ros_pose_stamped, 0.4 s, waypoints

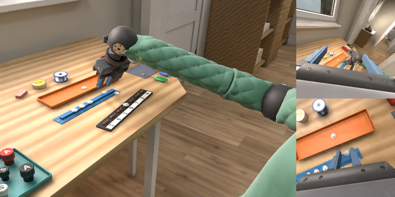R 914 32 39, 46 19 -87, 38 -93 0, 27. L 703 237 403, 89 -41 -22, -39 -91 13, 110. Camera 17 237 481, 81 -34 -48, -36 -93 5
right_pose: {position: {x: 0.9142, y: 0.0322, z: 0.0392}, orientation: {x: -0.948, y: -0.185, z: -0.254, w: 0.049}}
right_gripper: {position: 0.0274}
left_pose: {position: {x: 0.7035, y: 0.2369, z: 0.4033}, orientation: {x: 0.772, y: -0.117, z: 0.599, w: 0.174}}
left_gripper: {position: 0.1100}

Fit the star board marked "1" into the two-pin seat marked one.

right_pose: {position: {x: 0.9156, y: 0.0327, z: 0.0185}, orientation: {x: -0.949, y: -0.181, z: -0.254, w: 0.048}}
left_pose: {position: {x: 0.7035, y: 0.2367, z: 0.4032}, orientation: {x: 0.772, y: -0.118, z: 0.600, w: 0.174}}
